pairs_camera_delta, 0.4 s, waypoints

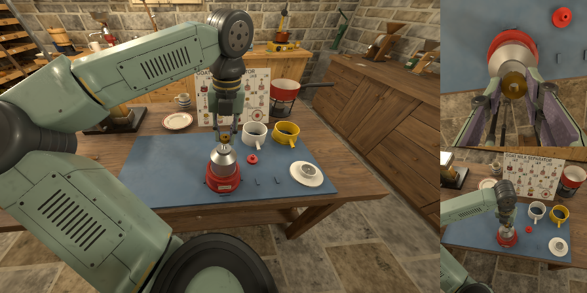R 14 -32 441, 0 71 71, 100 4 -4, 29. Base. Head -5 45. Camera 529, 0 -71 -71

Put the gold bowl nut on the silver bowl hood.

position x=-1 y=+2 z=-1 rotation rx=-0.2 ry=-0.5 rz=-0.4 grip=-29
